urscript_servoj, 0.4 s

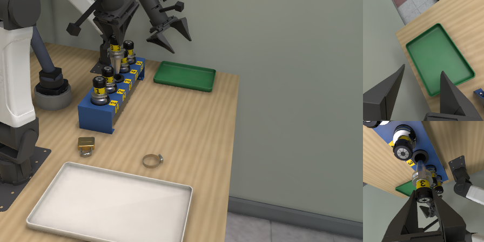R joints 75 9 80 64 93 4, 164 62 193, 16 43 -89, -94 34 -1, 33. L joints -20 -43 150 39 75 120, 312 305 109, 60 -6 -80, -58 -72 -38, 75. Camera 465 -807 585, -9 81 -58, 98 17 10
servoj([1.3036, 0.1514, 1.4035, 1.1109, 1.6156, 0.0700]) # right
rq_move(142) # right
servoj([-0.3490, -0.7481, 2.6109, 0.6823, 1.3068, 2.0940]) # left
rq_move(0) # left

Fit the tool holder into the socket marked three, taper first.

servoj([1.3035, 0.1261, 1.5440, 0.9940, 1.6154, 0.0700]) # right
rq_move(176) # right
